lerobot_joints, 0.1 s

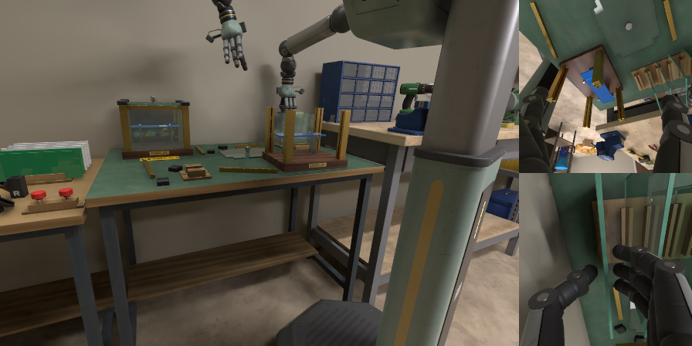R joints 90 17 -128 36 -66 30 -48, 697 -320 934, 0 -1 -100, -96 28 0, 17, tips 0 -18 145, 23 17 146, 0 16 146, -23 17 146. L joints 120 9 -130 74 -55 54 -69, 591 49 1131, -21 -22 -95, 66 -75 2, 126, tips 0 76 145, 23 -102 129, 0 -74 147, -23 -99 132. Torso joints 825. Base. Camera -238 667 1027, 72 -63 -29, -65 -76 3
{"right_j1.pos": 90.4, "right_j2.pos": 17.3, "right_j3.pos": -128.2, "right_j4.pos": 36.3, "right_j5.pos": -65.6, "right_j6.pos": 29.7, "right_j7.pos": -48.0, "right_grip.pos": 14, "right_thumb_x.pos": 0.0, "right_thumb_y.pos": -18.4, "right_thumb_z.pos": 144.8, "right_index_x.pos": 23.0, "right_index_y.pos": 16.9, "right_index_z.pos": 146.5, "right_middle_x.pos": 0.0, "right_middle_y.pos": 16.4, "right_middle_z.pos": 146.4, "right_ring_x.pos": -23.0, "right_ring_y.pos": 16.9, "right_ring_z.pos": 146.5, "left_j1.pos": 119.8, "left_j2.pos": 9.2, "left_j3.pos": -130.5, "left_j4.pos": 73.7, "left_j5.pos": -54.7, "left_j6.pos": 53.8, "left_j7.pos": -69.5, "left_grip.pos": 100, "left_thumb_x.pos": 0.0, "left_thumb_y.pos": 75.9, "left_thumb_z.pos": 145.0, "left_index_x.pos": 23.0, "left_index_y.pos": -102.4, "left_index_z.pos": 129.3, "left_middle_x.pos": 0.0, "left_middle_y.pos": -74.2, "left_middle_z.pos": 146.8, "left_ring_x.pos": -23.0, "left_ring_y.pos": -99.3, "left_ring_z.pos": 132.1, "t1.pos": 825.0, "forward.pos": 0.0, "left.pos": 0.0, "turn_left.pos": 0.0}

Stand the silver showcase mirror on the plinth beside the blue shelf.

{"right_j1.pos": 90.4, "right_j2.pos": 17.6, "right_j3.pos": -128.0, "right_j4.pos": 36.7, "right_j5.pos": -65.5, "right_j6.pos": 29.4, "right_j7.pos": -47.9, "right_grip.pos": 7, "right_thumb_x.pos": 0.0, "right_thumb_y.pos": -13.3, "right_thumb_z.pos": 144.8, "right_index_x.pos": 23.0, "right_index_y.pos": 11.9, "right_index_z.pos": 146.5, "right_middle_x.pos": 0.0, "right_middle_y.pos": 11.4, "right_middle_z.pos": 146.4, "right_ring_x.pos": -23.0, "right_ring_y.pos": 11.9, "right_ring_z.pos": 146.5, "left_j1.pos": 119.8, "left_j2.pos": 9.2, "left_j3.pos": -130.5, "left_j4.pos": 73.7, "left_j5.pos": -54.7, "left_j6.pos": 53.8, "left_j7.pos": -69.5, "left_grip.pos": 100, "left_thumb_x.pos": 0.0, "left_thumb_y.pos": 76.0, "left_thumb_z.pos": 144.5, "left_index_x.pos": 23.0, "left_index_y.pos": -102.3, "left_index_z.pos": 129.4, "left_middle_x.pos": 0.0, "left_middle_y.pos": -74.1, "left_middle_z.pos": 146.8, "left_ring_x.pos": -23.0, "left_ring_y.pos": -103.2, "left_ring_z.pos": 128.2, "t1.pos": 825.0, "forward.pos": 0.0, "left.pos": 0.0, "turn_left.pos": 0.0}
